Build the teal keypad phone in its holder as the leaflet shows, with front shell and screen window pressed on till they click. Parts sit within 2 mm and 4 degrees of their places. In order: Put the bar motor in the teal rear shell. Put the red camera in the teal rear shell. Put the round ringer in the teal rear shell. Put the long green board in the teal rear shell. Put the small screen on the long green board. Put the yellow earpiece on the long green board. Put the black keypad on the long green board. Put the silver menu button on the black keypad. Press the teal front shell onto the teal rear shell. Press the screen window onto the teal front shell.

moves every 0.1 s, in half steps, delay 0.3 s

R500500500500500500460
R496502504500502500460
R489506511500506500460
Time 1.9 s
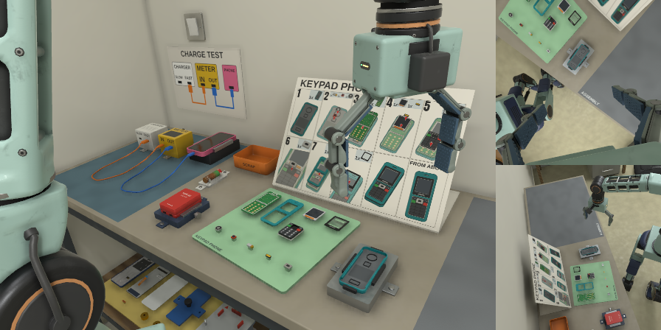C526 R537565355500600500597500524138e454476331

R479514523500512500500
R466520534500518500500
R451528547500524500460
R442534557500530500460
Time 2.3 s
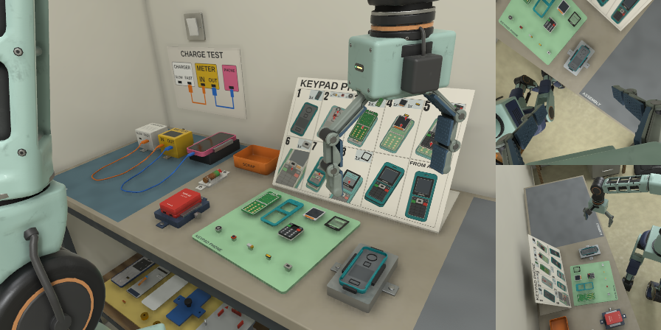C526 R535566357500600500598500520138e454476331

R436540562500532500460
R436542562500532500460
R434544564502532500460
R436546562502532500460
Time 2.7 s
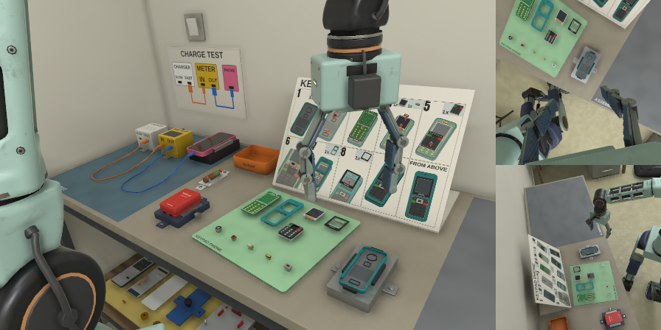C526 R525572367500600499600500501094e450476330

R436548562502534500467
R438550562500534502500
R438552562500532502500
R442554559502532500500
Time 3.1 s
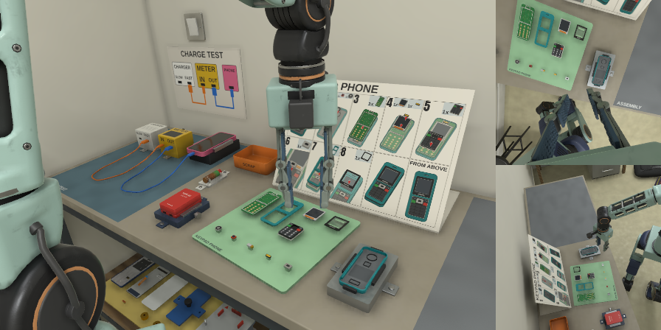C526 R513581379500600500598499480043e447475331

R445558555502532500500
R447562553502532500500
R451566547502532500500
R459566540502530500500
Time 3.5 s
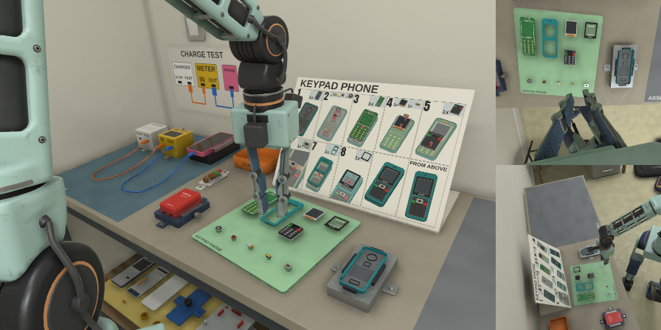C526 R498594394500600499588499453024e446477339

R472558526502526500500
R483550515500520500500
R492536505500512500500
R498522502502506500500
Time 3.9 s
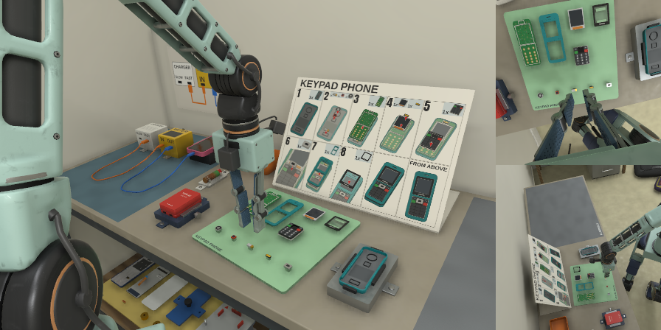C526 R488608404500600499575499434024e445481350

R502510500
hold
hold
R500502502
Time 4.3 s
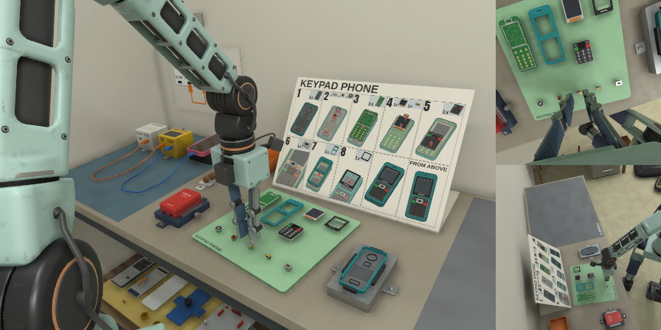C526 R487615405501600499570499428024e445484357

R500510500500500502500
R500516500
R500518500
R500516500
R500512498
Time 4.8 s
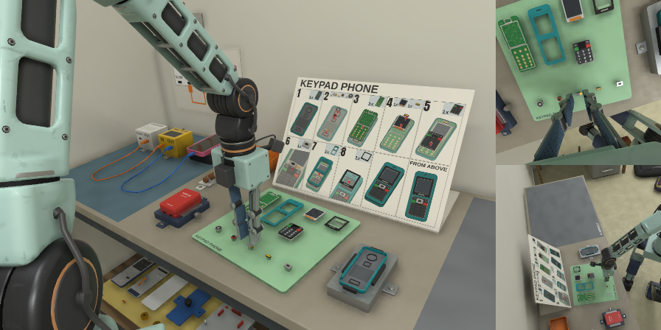C526 R487616405500600500570500428024e446484358

R500506500
hold
R500502500
R500500500500500500488
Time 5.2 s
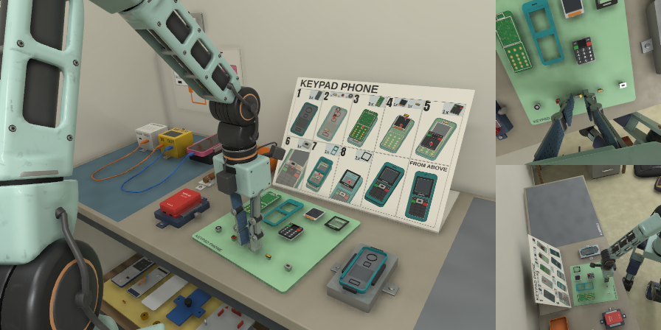C526 R487619405500600499569500428024e447485360

hold
hold
hold
hold
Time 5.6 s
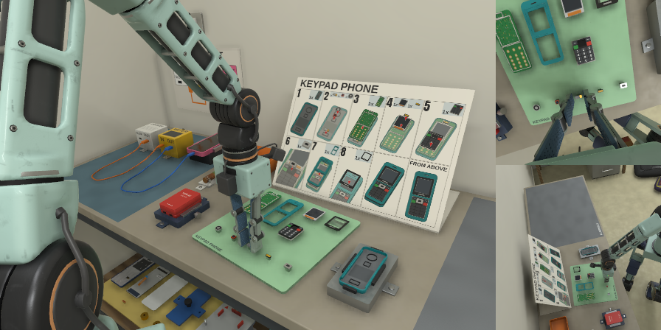C526 R487620405500600499569500428022e447485360

hold
R500490500500500500496
R502476498
R515462487500498500500
R534454474500496500500
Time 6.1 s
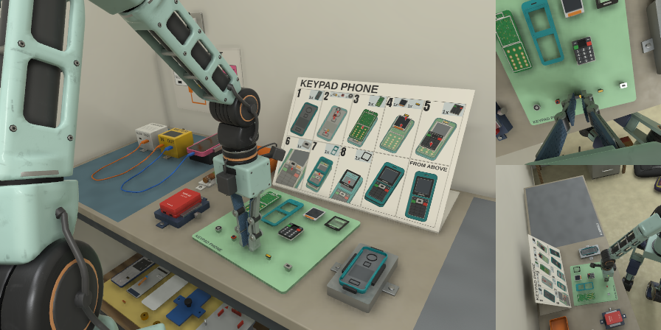C526 R487619405500600499569500428015e447485360

R559456456500496502500
R576468443498496502500
R588480435498494500500
R590488431
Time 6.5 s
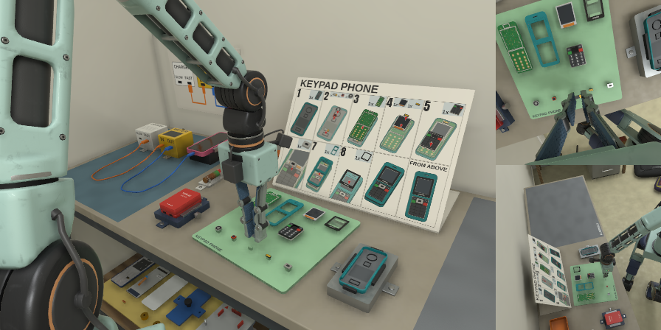C526 R490612402500600500571500429015e447482354

R588496433500496498500
R590504431500494498500
R584510437498494500500
R569514446498496500500
